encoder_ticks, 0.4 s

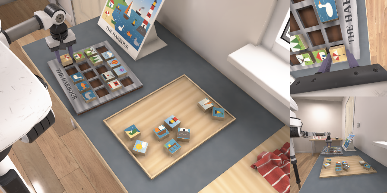R joints -99 85 90 101 95 91 102, 578 385 50, 0 0 -100, -97 23 0, 44. Torso joints 588. Base. Camera 100 -552 982, 47 44 -76, 71 -71 3
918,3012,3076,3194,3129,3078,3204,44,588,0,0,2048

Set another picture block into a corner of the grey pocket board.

921,3009,3078,3192,3132,3076,3203,34,588,0,0,2048
